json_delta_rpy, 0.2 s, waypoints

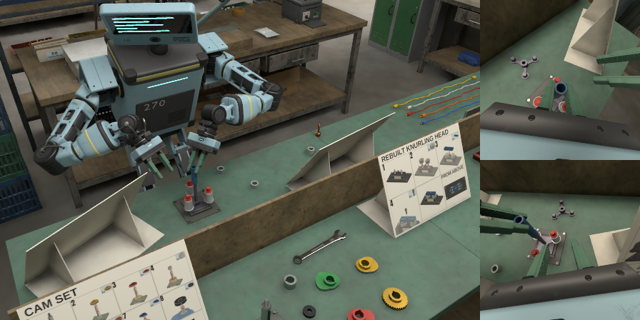R 481 -169 179, 65 27 -71, 39 -92 0, 42. L 521 -74 182, 34 -59 -73, -86 -51 1, 20. Base. Camera 1640 -552 1130, -69 41 -60, 51 86 0

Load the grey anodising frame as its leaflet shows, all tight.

{"right": {"position": {"x": 0.0, "y": 0.2, "z": 0.1}}, "left": {"position": {"x": 0.0, "y": -0.1, "z": -21.4}, "grip": 0.00}, "base": {"forward": -0.2, "left": 0.0, "turn_left": 0.0}}
